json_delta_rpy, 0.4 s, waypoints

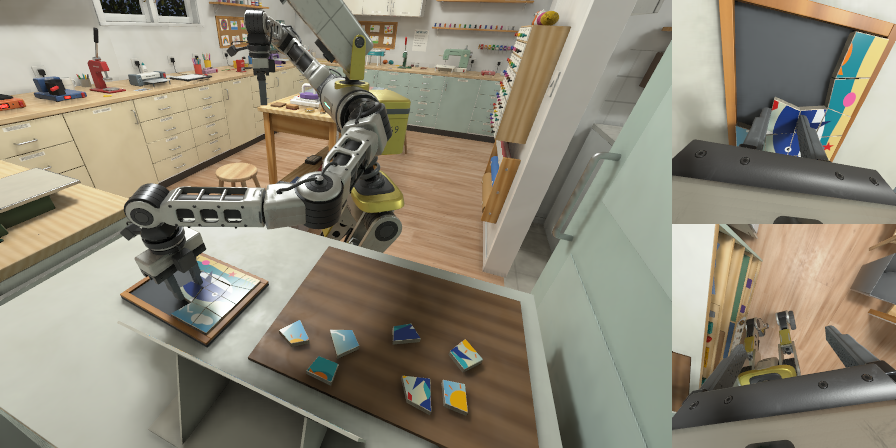R 298 -167 296, 0 0 -100, 0 -100 0, 110. L 494 415 31, -6 -6 -100, -68 -72 9, 37. Base. Camera 306 934 510, -21 -81 -55, -97 22 4

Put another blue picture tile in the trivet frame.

{"right": {"position": {"x": 0.2, "y": 0.1, "z": -0.1}}, "left": {"position": {"x": -0.2, "y": 0.1, "z": -0.5}, "rotation": {"roll": -0.1, "pitch": 0.3, "yaw": 0.0}, "grip": 0.47}}
